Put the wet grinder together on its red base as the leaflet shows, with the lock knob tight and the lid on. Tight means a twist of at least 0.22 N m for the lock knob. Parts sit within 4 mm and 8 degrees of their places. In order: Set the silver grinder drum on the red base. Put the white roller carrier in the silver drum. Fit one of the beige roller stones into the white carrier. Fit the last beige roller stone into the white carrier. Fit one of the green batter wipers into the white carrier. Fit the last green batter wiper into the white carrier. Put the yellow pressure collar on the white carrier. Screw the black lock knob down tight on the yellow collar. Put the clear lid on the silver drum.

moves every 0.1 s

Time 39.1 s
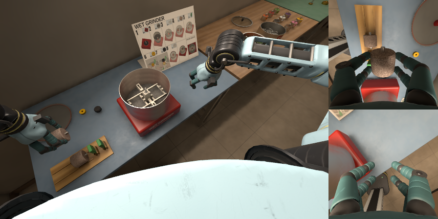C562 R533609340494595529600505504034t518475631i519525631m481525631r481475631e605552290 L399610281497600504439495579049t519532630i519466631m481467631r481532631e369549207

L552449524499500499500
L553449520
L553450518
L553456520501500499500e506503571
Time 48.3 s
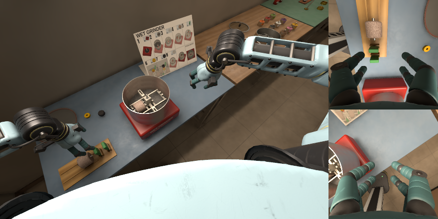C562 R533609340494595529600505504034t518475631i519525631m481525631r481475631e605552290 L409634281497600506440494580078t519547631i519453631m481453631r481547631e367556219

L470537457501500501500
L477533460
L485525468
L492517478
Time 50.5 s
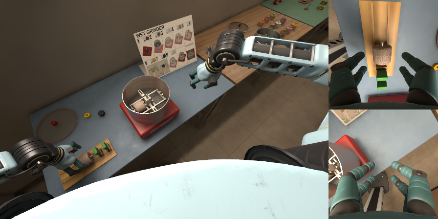C562 R533609340494595529600505504034t518475631i519525631m481525631r481475631e605552290 L400650266496600506440492580077t519546631i519453631m481453631r481547631e369552208

L501521499t500495500r500495500
L501525499t500499500
L501524499t500493500i500511500m500511500r500489500
L501520499t500499500i500502500m500501500r500499500
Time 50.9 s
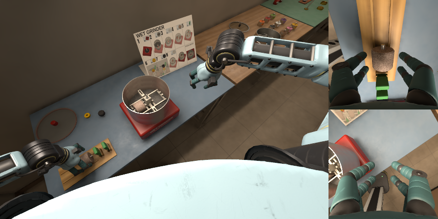C562 R533609340494595529600505504034t518475631i519525631m481525631r481475631e605552290 L400657266496600505439493579066t519541631i519459631m481459631r481541631e368555213

L501512499t500501500
hold
Lm500498500
hold
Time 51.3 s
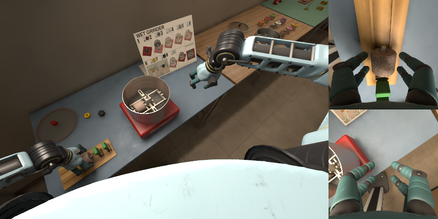C562 R533609340494595529600505504034t518475631i519525631m481525631r481475631e605552290 L400660266496600505439493579066t519541631i519459631m481459631r481541631e368557214

L500500499
hold
Lt500495500i500505500m500505500r500495500
hold
Lr500495500
Lt500495500i500505500m500505500r500495500
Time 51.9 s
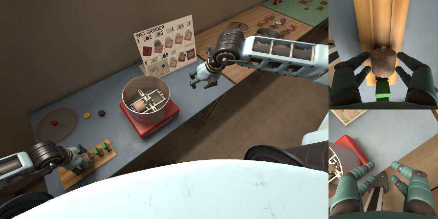C562 R533609340494595529600505504034t518475631i519525631m481525631r481475631e605552290 L400660266496600505439493579056t519536631i519464631m481464631r481536631e368557214

Lt500495500i500505500m500505500r500495500
Lt500495500i500505500m500505500r500495500
Lt500499500i500502500m500502500r500498500
Lt500493498i500512498m500512498r500489498
Lt500486497i500522495m500522495r500478495
Lt500481495i500528492m500528492r500472492
L501497499
L501493499
L500484500i500527492r500474493
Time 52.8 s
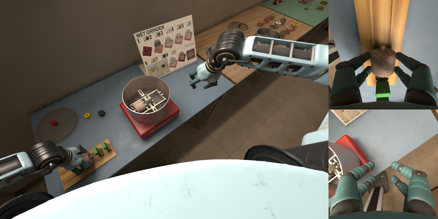C562 R533609340494595529600505504034t518475631i519525631m481525631r481475631e605552290 L400660266496600505439493579049t519532630i519467631m481467631r481532631e368557214

L499471503
L501459509
L504449517
L511446527499500499500
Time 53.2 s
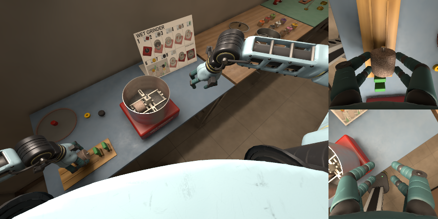C562 R533609340494595529600505504034t518475631i519525631m481525631r481475631e605552290 L400651267496600505439493579049t519532630i519467631m481467631r481532631e368553210

L522447536
L532451541
L541453541
L546453536e499513554
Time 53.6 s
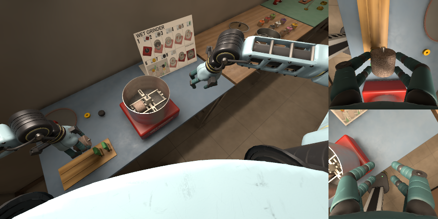C562 R533609340494595529600505504034t518475631i519525631m481525631r481475631e605552290 L408633281497600504439495579049t519532630i519467631m481467631r481532631e367556219

L550452531500500499500e503509558
R501499498 L552451528e506503561
L552450527e511500564
L551452530503501499500e515496563
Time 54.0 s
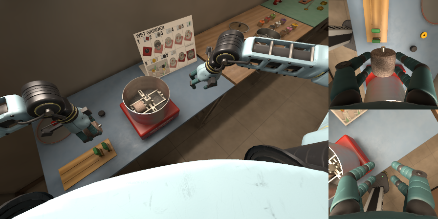C562 R533610340494595529600505504034t518475631i519525631m481525631r481475631e605552290 L424618291497600504439495579049t519532630i519467631m481467631r481532631e368559238

L551457535507501498500
L551466539510501497500
L553477543512500496500
L554487546509500496500
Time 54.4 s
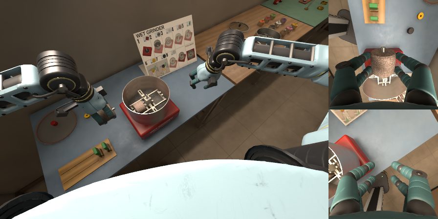C562 R533609340494595529600505504034t518475631i519525631m481525631r481475631e605552290 L438607301499599511440491579049t519532630i519467631m481467631r481532631e375557257

L556496548505500496500
L557501550499500497500
L557504551495500499500
L557504552492500500500
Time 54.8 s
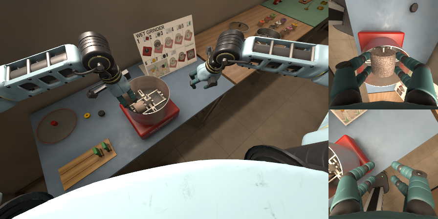C562 R533609340494595529600505504034t518475631i519525631m481525631r481475631e605552290 L458605320502599513439491579049t519532630i519467631m481467631r481532631e391559276

L557505552491500501500
L554508549491500501500t500484497
L549514543493500501500
L538525534496500501500
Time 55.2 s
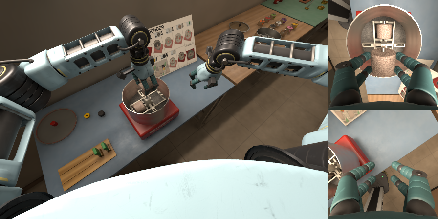C562 R533609339494595529600505504034t518475631i519525631m481525631r481475631e604552289 L476608336500600501439499579049t519532630i519467631m481467631r481532631e414559289

L525539523
L513549513
L504554506
L500547501
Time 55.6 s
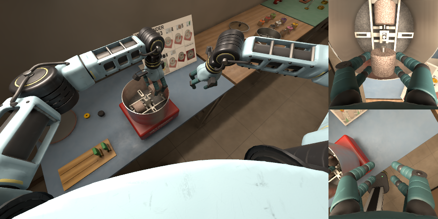C562 R533609339494595529600505504034t518475631i519525631m481525631r481475631e604552289 L483622342500600499439501579049t519532630i519467631m481467631r481532631e426564291

L497535500
L498522499
L498513498
L498507498
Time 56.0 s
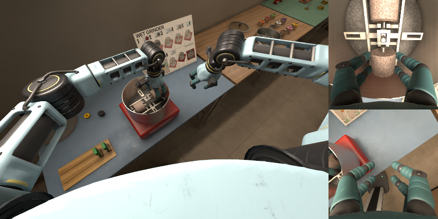C562 R533609339494595529600505504034t518475631i519525631m481525631r481475631e605552289 L483631342500600500439500579049t519533630i519467631m481467631r481532631e427568290

L498504498
hold
hold
L499499499
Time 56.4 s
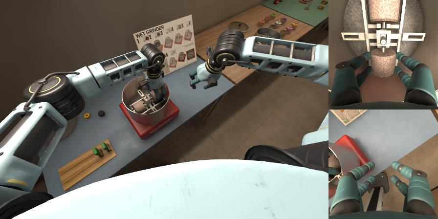C562 R533609339494595529600505504034t518475631i519525631m481525631r481475631e604552289 L483633342500600500439500579049t519533630i519467631m481467631r481532631e427569290

hold
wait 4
L498498498
L498498497
L498498497
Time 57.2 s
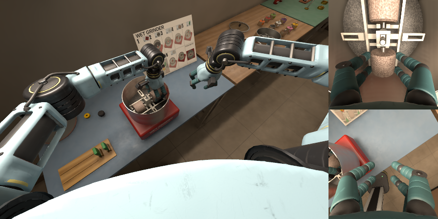C562 R533609339494595529600505504034t518475631i519525631m481525631r481475631e604552289 L482633342500600500439500579049t519533630i519467631m481467631r481532631e427569290

hold
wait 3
L499499498500499500500
L498501498
L498503497
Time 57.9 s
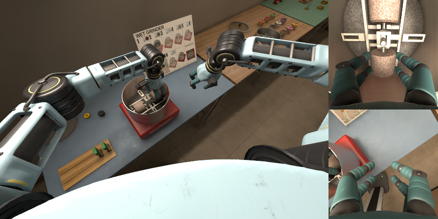C562 R533609339494595529600505504034t518475631i519525631m481525631r481475631e604552289 L482633342500600500439500579049t519533630i519467631m481467631r481532631e427569290

L499505498
L499506498
L499506498
L499506498
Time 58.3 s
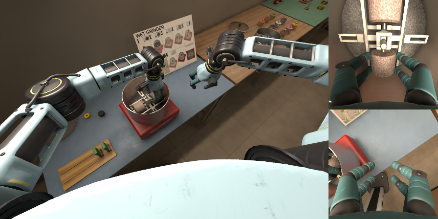C562 R533609339494595529600505504034t518475631i519525631m481525631r481475631e604552289 L482636342500600500438500579049t519533630i519467631m481467631r481532631e427570289

L499505498
L499505498
L499504498
hold
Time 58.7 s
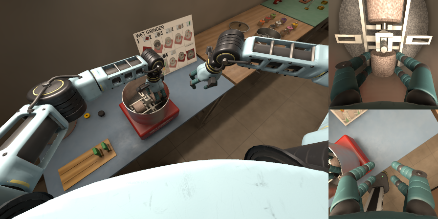C562 R533609339494595529600505504034t518475631i519525631m481525631r481475631e604552289 L482638342500600500438500579049t519533630i519467631m481467631r481532631e427571289

hold
hold
L499498499t500486498i500524494m500523494r500478495
L499497499t500494499i500510498m500510498r500491498
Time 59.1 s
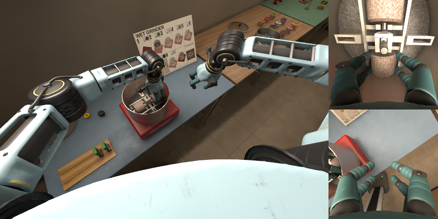C562 R533609339494595529600505504034t518475631i519525631m481525631r481475631e604552289 L482638342500600500438500579049t519533630i519467631m481467631r481532631e427571289

L498492497500501500500t500501500i500499500m500499500r500501500
L495485495501504500500t500503500i500497500m500497500r500503500
L489473489502509500500t500505500i500495500m500495500r500505500
L483465485503512501500t500508500i500492500m500492500r500508500
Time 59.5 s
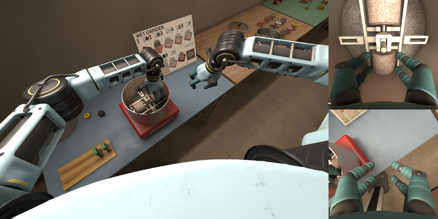C562 R533609339494595529600505504034t518475631i519525631m481525631r481475631e604552289 L481634341500600501442499581054t519535631i519465631m481465631r481535631e424569289

L485470486502511501500m500494500
Li500496500
L496493496500503500500
hold
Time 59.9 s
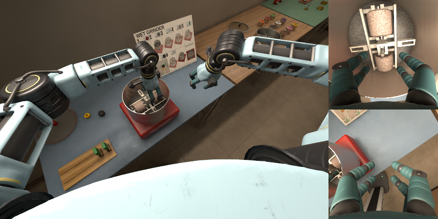C562 R533609340494595529600505504034t518475631i519525631m481525631r481475631e605552290 L478627338499600503449497586066t519541631i519459631m481459631r481541631e418566289

hold
hold
L499491498t500487500i500512500m500512500r500487500
L498483497
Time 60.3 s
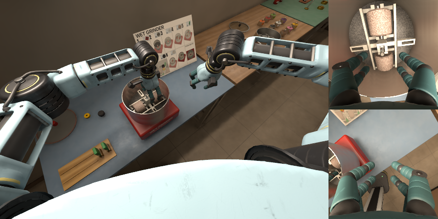C562 R533609340494595529600505504034t518475631i519525631m481525631r481475631e604552290 L478627338499600503450497586062t519539631i519461631m481461631r481540631e418566289

L494470494501503500500t500488500i500512500m500512500r500488500
L488462489501506501500t500498500i500504500m500504500r500496500
L475461478503513501500t500492499i500513498m500513498r500488498
L463465468505519502500t500498500i500504499m500504499r500496499
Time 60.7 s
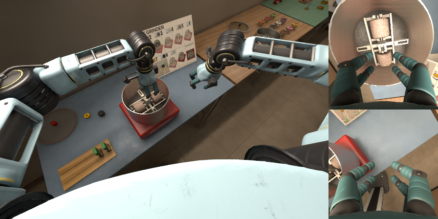C562 R533609339494595529600505504034t518475631i519525631m481525631r481475631e604552289 L476618336499600504453496588042t519529631i519471631m481471631r481529631e412561288

L451475457508526502500t500491498i500514497m500514497r500487497
L443484450510530503500t500501501i500497501m500497501r500502501
L440493446510532504500
L440499445507533506500r500506502
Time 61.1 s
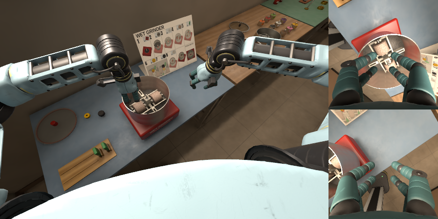C562 R533609340494595529600505504034t518475631i519525631m481525631r481475631e605552290 L458610322499599516484484597031t519525631i519477630m481477630r481523630e391558276

L442508447502533509500e449494445
L445516449496532511500i500499500m500499500
L448527453492531512500
L450536455490530512500
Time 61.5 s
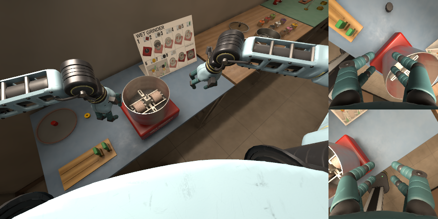C562 R533609340494595529600505504034t518475631i519525631m481525631r481475631e605552290 L442613308496598518516483597036t519526631i519474631m481474631r481526631e376557259

L451541457492531511500
L452543457494531510500
L452542457497531508500
L453542458498530507500
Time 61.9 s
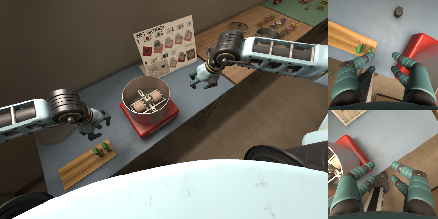C562 R533610340494595529600505504034t518475631i519525631m481525631r481475631e605552290 L425628292489599513553495585036t519526631i519474631m481474631r481526631e369559241

L457540461499529506500
L462536465500526505500
L472528473500520504500
L482519481500513503500
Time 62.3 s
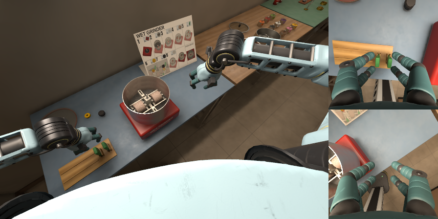C562 R533609340494595529600505504034t518475631i519525631m481525631r481475631e605552290 L412640281488598516576499565036t519526631i519474631m481474631r481526631e367559223

L490512489
L496508494
L499505498
L500503499
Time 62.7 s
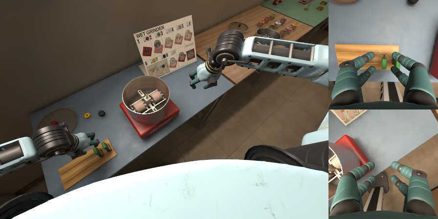C562 R533609340494595529600505504034t518475631i519525631m481525631r481475631e605552290 L409643279487598516579500561036t519526631i519474631m481474631r481526631e367558220

L500502499
hold
hold
L501500499
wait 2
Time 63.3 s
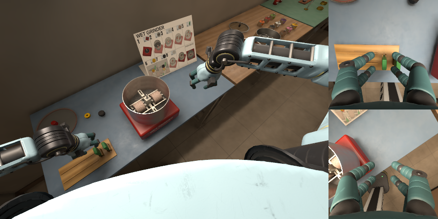C562 R533609340494595529600505504034t518475631i519525631m481525631r481475631e605552290 L409644279487598516579500561036t519526631i519474631m481474631r481526631e367558221

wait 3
L501500500
L502500500
hold
hold
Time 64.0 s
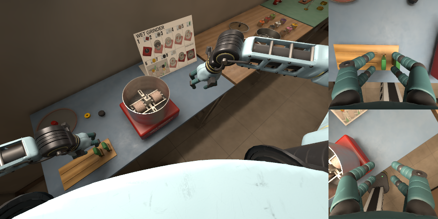C562 R533609340494595529600505504034t518475631i519525631m481525631r481475631e605552290 L410644279487598516579500561036t519526631i519474631m481474631r481526631e367559221

hold
L501505499t500495500i500505500m500505500r500495500
L502511499501501500500
L502517499t500495500i500505500m500505500r500495500
L502521499t500499500i500501500m500501500r500498500
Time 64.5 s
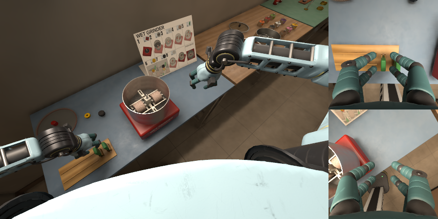C562 R533609340494595529600505504034t518475631i519525631m481525631r481475631e605552290 L410647279487598516580500561027t519521631i519478631m481478631r481522631e367560223

L502520499t500493498i500509497m500509497r500490497
L501517499t500499500i500501500m500501500r500499500
L501511499t500494499i500509498m500509498r500491498
Lt500502501i500498501m500498501r500502501
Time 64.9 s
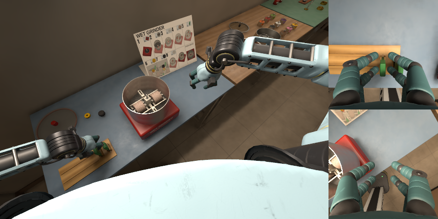C562 R533609340494595529600505504034t518475631i519525631m481525631r481475631e605552290 L411653279488598517580500560019t519518631i519482630m481482630r481517630e367562225

hold
Lr500504501
Li500498501m500498501
hold
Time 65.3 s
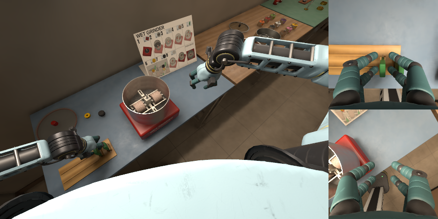C562 R533609340494595529600505504034t518475631i519525631m481525631r481475631e605552290 L411654279488598517580500560022t519519631i519481631m481481631r481518631e367562226

hold
Lt500495500i500505500m500513497r500487497
Lm500516494r500484494
Li500505500m500516494r500484494
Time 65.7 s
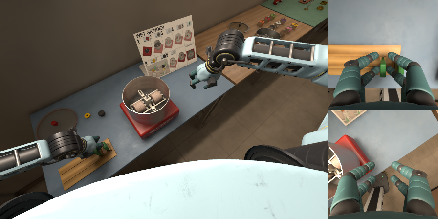C562 R533609340494595529600505504034t518475631i519525631m481525631r481475631e605552290 L411654279488598517580500560016t519516631i519484631m481487630r481513630e367562226

Lm500516493r500484493
hold
hold
Lr500485493
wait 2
L500495500
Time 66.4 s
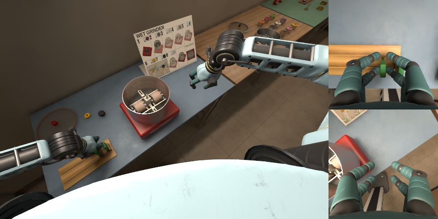C562 R533609340494595529600505504034t518475631i519525631m481525631r481475631e605552290 L411654279488598517580500560012t519514631i519486631m481487630r481512629e367562226

L499489503
L496476509
L493464516
L491450523
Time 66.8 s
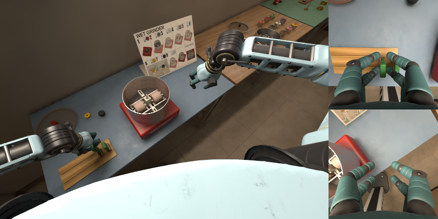C562 R533609340494595529600505504034t518475631i519525631m481525631r481475631e605552290 L409646282488598517580500560012t519514631i519486631m481487630r481512629e367560224

L490442527
L490436527
L492433524
L500433521
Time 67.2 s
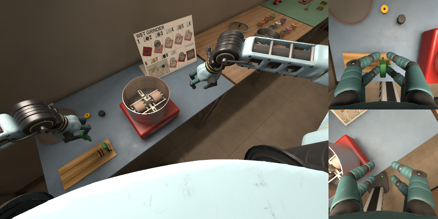C562 R533609340494595529600505504034t518475631i519525631m481525631r481475631e605552290 L406625291488598517580500560012t519514631i519486631m481487630r481512629e367556222

L510435518
Re500500502 L525439515e501489532
L538442513
L548444509
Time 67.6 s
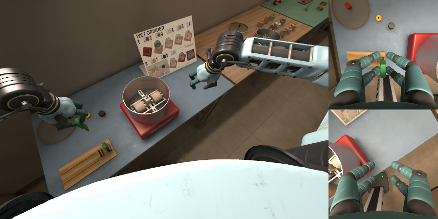C562 R533610340494595529600505504034t518475631i519525631m481525631r481475631e605553290 L414606296488598517580500560012t519514631i519486631m481487630r481512629e367554230

L553445505e512479556
L554445500
L552444497500500499500
L551445499501500498500
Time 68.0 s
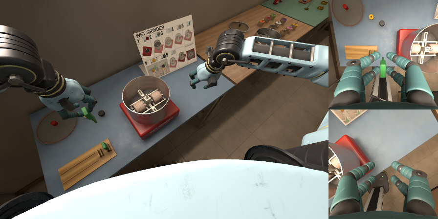C562 R533609340494595529600505504034t518475631i519525631m481525631r481475631e605552290 L430588297488598517580499560012t519514631i519486631m481487630r481512629e371546247

L550449505503500497500
L551464515504501496500
L552481524504501495500
L552505529503501494500
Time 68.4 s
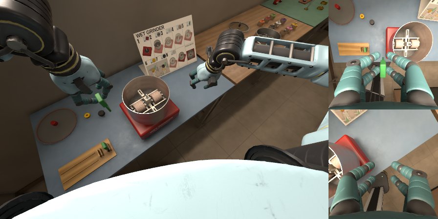C562 R533609340494595529600505504034t518475631i519525631m481525631r481475631e605552290 L446577303492597521580494559012t519514631i519486631m481487630r481512629e380538262

L552525531
L552541532501500498500
L551550531499500500500
L551553531498499502500e551515541
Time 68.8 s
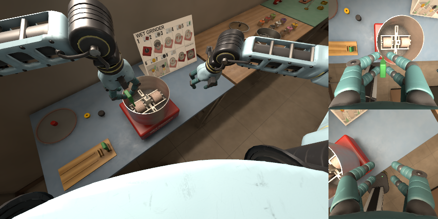C562 R533609340494595529600505504034t518475631i519525631m481525631r481475631e605552290 L463589313493598520580493559012t519514631i519486631m481487630r481512629e392541276

L550554530498499504500
L546555527498499504500
L539555523499499504500
L528552517
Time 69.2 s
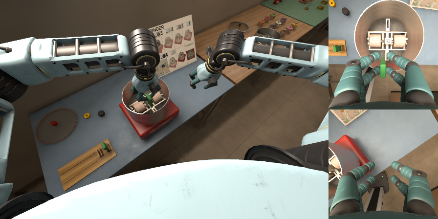C562 R533609340494595529600505504034t518475631i519525631m481525631r481475631e604552290 L477606322488598516579500561012t519514631i519486631m481487630r481512629e409546287

L518547510
L508536504
L503524501
L500515499
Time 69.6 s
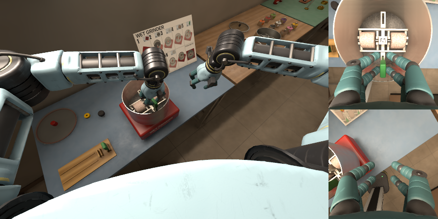C562 R533609340494595529600505504034t518475631i519525631m481525631r481475631e604552290 L480617324487598517579500561012t519514631i519486631m481487630r481512629e415552290

L500509499
L500506499
hold
L499502499
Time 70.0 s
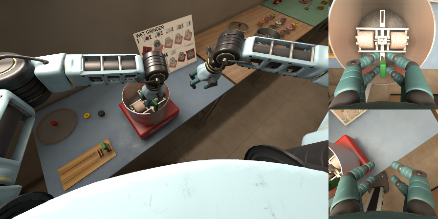C562 R533609340494595529600505504034t518475631i519525631m481525631r481475631e604552290 L480620324488598517579499561012t519514631i519486631m481487630r481512629e416554290

hold
hold
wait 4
L498499498
hold
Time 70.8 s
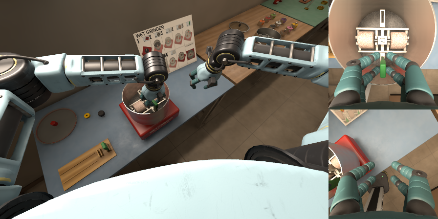C562 R533609340494595529600505504034t518475631i519525631m481525631r481475631e604552290 L480620324488598517579499561012t519514631i519486631m481487630r481512629e416554290

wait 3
L499500498
L499501498499499500500
L498503498
L498505498
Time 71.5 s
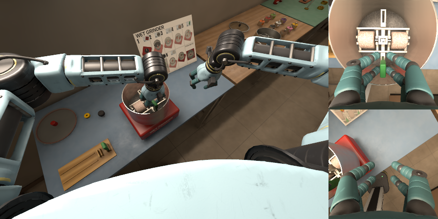C562 R533609340494595529600505504034t518475631i519525631m481525631r481475631e604552290 L480620324488598517579500561012t519514631i519486631m481487630r481512629e415554290

L499506498500499500500
L499507498
L499507499
L499507499
